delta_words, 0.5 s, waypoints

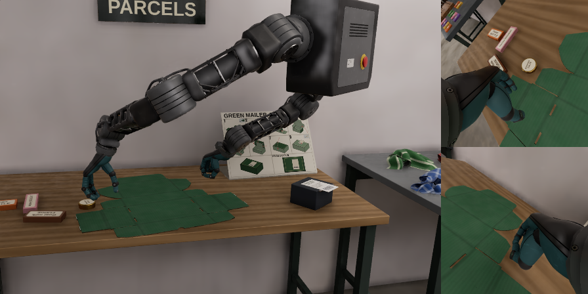R -40 543 1592, -22 97 -10, -58 -5 81, 0, tips 17 40 104, 20 50 106, 7 44 66, -10 42 59. L -366 508 1338, 33 94 -4, 94 -33 -5, 53, tips 15 -13 124, 21 -80 126, 4 -81 125, -13 -81 122. Base. Camera 597, 1 25 97, 100 -3 0

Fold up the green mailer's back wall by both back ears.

R right 8 down 29 away 4t501497501i501502501m500501495r500502496 L left 55 down 26 near 60 ccw 22 tipleft 3 open 1t500500500i500500499m500500500r500500500 B500500500
